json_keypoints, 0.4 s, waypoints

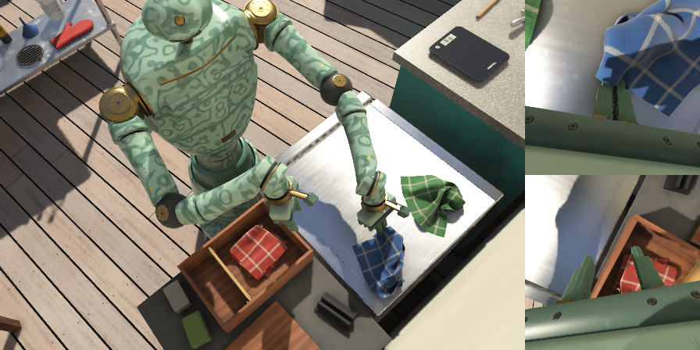R 565 -56 173, 23 14 -96, 65 -76 5, 50. L 712 146 17, 37 1 -93, 4 -100 1, 4. Base. Camera 901 -306 1177, -43 23 -87, 62 77 -10
{"right": {"points": [536.7, -72.2, 288.8, 542.4, -29.3, 171.6, 587.5, -82.5, 175.1]}, "left": {"points": [667.9, 145.2, 128.2, 712.3, 134.0, 16.7, 711.4, 157.8, 16.5]}, "base": [0.0, 0.0, 0.000]}

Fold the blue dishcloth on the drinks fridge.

{"right": {"points": [538.9, -71.2, 288.1, 543.7, -29.1, 170.5, 588.9, -82.3, 174.1]}, "left": {"points": [636.1, 150.9, 138.6, 680.4, 138.6, 27.1, 680.7, 162.5, 27.1]}}
